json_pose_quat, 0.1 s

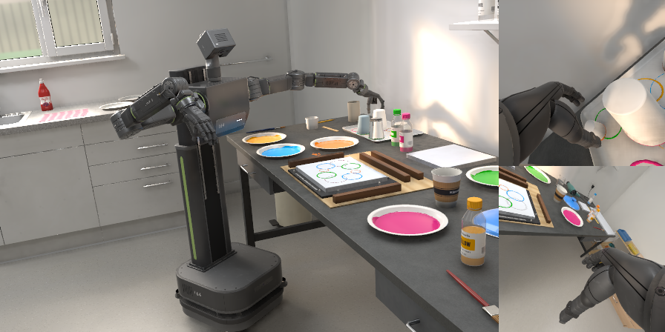R 443 -468 253, 0 0 -100, 100 0 0, 81, tips 13 -10 103, 18 89 104, 3 90 105, -11 90 102, -24 88 86. L 413 793 96, 6 11 -99, -54 -83 -12, 65, tips 13 0 105, 20 -78 106, 6 -77 106, -8 -34 52, -18 -34 47. Base. Camera 1648 -1590 645, -64 71 -29, 76 65 -9
{"right": {"position": [0.443, -0.468, 0.253], "rotation": [0.000, -0.707, -0.707, 0.001], "gripper": 0.081, "thumb": [0.013, -0.010, 0.103], "index": [0.018, 0.089, 0.104], "middle": [0.003, 0.090, 0.105], "ring": [-0.011, 0.090, 0.102], "little": [-0.024, 0.088, 0.086]}, "left": {"position": [0.413, 0.793, 0.096], "rotation": [0.060, -0.957, 0.283, -0.015], "gripper": 0.065, "thumb": [0.013, 0.000, 0.105], "index": [0.020, -0.078, 0.106], "middle": [0.006, -0.077, 0.106], "ring": [-0.008, -0.034, 0.052], "little": [-0.018, -0.034, 0.047]}, "base": [0.000, 0.000, 0.000]}

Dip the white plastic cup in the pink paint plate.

{"right": {"position": [0.443, -0.468, 0.252], "rotation": [0.001, -0.707, -0.707, 0.000]}, "left": {"position": [0.439, 0.755, 0.133], "rotation": [0.021, -0.935, 0.354, -0.008], "gripper": 0.079, "thumb": [0.013, 0.006, 0.104], "index": [0.019, -0.085, 0.105], "middle": [0.005, -0.086, 0.105], "ring": [-0.008, -0.034, 0.053], "little": [-0.018, -0.034, 0.048]}}
